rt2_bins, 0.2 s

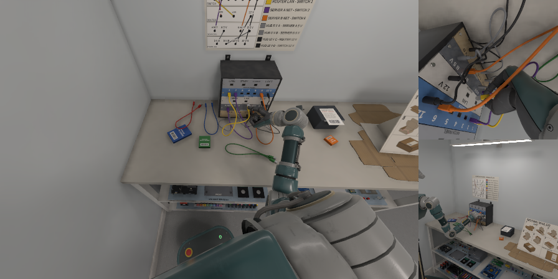R 542 -417 125, 95 30 3, 0 11 -99, 0, tips 9 37 123, 16 54 125, 6 45 62, -10 43 56, -22 41 51. Base. Camera 119 -32 633, 53 -21 -82, -37 -93 0

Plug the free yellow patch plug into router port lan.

0 135 128 126 128 128 128 255 128 128 128 128 128 128 128 128 128 128 128 128 128 128 128 128 128 128
